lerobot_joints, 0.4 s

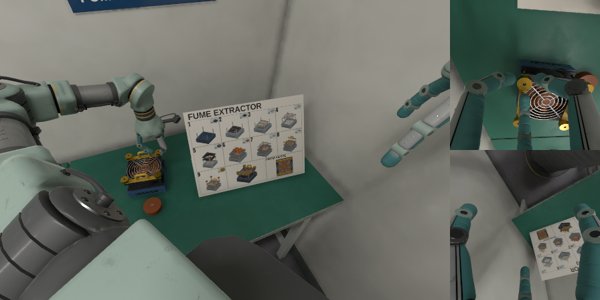R joints 117 20 -85 92 -110 129 120, 448 -56 433, 0 0 -100, 0 100 0, 142, tips 0 -82 147, 71 41 147, -71 41 147. L joints 23 89 -38 100 -120 90 -109, 343 563 111, 0 0 -100, -6 -100 0, 33, tips 0 25 147, 22 -12 147, -20 -13 146. Torso joints 390. Base. Head 38 46. Camera 89 52 645, 54 43 -72, 62 -79 0
{"right_j1.pos": 116.9, "right_j2.pos": 19.9, "right_j3.pos": -84.6, "right_j4.pos": 92.0, "right_j5.pos": -110.0, "right_j6.pos": 128.9, "right_j7.pos": 120.3, "right_grip.pos": 100, "right_thumb_x.pos": 0.0, "right_thumb_y.pos": -81.8, "right_thumb_z.pos": 146.7, "right_index_x.pos": 70.7, "right_index_y.pos": 40.8, "right_index_z.pos": 146.7, "right_middle_x.pos": -70.7, "right_middle_y.pos": 40.8, "right_middle_z.pos": 146.7, "left_j1.pos": 23.0, "left_j2.pos": 89.3, "left_j3.pos": -38.1, "left_j4.pos": 99.8, "left_j5.pos": -119.6, "left_j6.pos": 89.5, "left_j7.pos": -109.5, "left_grip.pos": 23, "left_thumb_x.pos": 0.0, "left_thumb_y.pos": 24.9, "left_thumb_z.pos": 146.8, "left_index_x.pos": 21.6, "left_index_y.pos": -12.3, "left_index_z.pos": 146.7, "left_middle_x.pos": -20.0, "left_middle_y.pos": -12.5, "left_middle_z.pos": 146.2, "t1.pos": 389.6, "forward.pos": 0.0, "left.pos": 0.0, "turn_left.pos": 0.0, "pan.pos": 38.0, "tilt.pos": 46.1}

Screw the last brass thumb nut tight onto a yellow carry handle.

{"right_j1.pos": 116.8, "right_j2.pos": 19.9, "right_j3.pos": -84.6, "right_j4.pos": 92.0, "right_j5.pos": -110.0, "right_j6.pos": 128.9, "right_j7.pos": 120.2, "right_grip.pos": 100, "right_thumb_x.pos": 0.0, "right_thumb_y.pos": -81.8, "right_thumb_z.pos": 146.7, "right_index_x.pos": 70.7, "right_index_y.pos": 40.8, "right_index_z.pos": 146.8, "right_middle_x.pos": -70.7, "right_middle_y.pos": 40.8, "right_middle_z.pos": 146.8, "left_j1.pos": 21.8, "left_j2.pos": 89.6, "left_j3.pos": -37.3, "left_j4.pos": 100.0, "left_j5.pos": -119.1, "left_j6.pos": 88.8, "left_j7.pos": -48.3, "left_grip.pos": 24, "left_thumb_x.pos": 0.0, "left_thumb_y.pos": 25.1, "left_thumb_z.pos": 146.9, "left_index_x.pos": 22.4, "left_index_y.pos": -12.6, "left_index_z.pos": 147.1, "left_middle_x.pos": -21.8, "left_middle_y.pos": -12.5, "left_middle_z.pos": 146.3, "t1.pos": 389.5, "forward.pos": 0.3, "left.pos": 0.1, "turn_left.pos": 0.0, "pan.pos": 38.0, "tilt.pos": 46.1}
